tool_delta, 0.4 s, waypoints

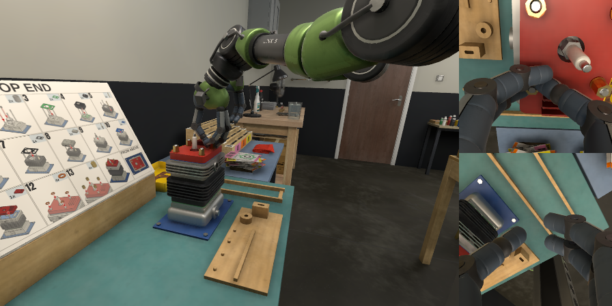R 6 106 786, 0 100 0, 74 0 67, 16, tips 0 -17 145, 12 16 147, -12 16 147. L -44 146 607, 0 100 -1, -94 0 34, 0, tips 0 8 144, 12 6 140, -12 -12 147. Base. Camera 354, 1 27 96, 100 -4 0

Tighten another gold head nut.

R500501500500500500499t500500500i500500500m500500500 L499500500499499528500t500465475i500514490m500536478 B500500500
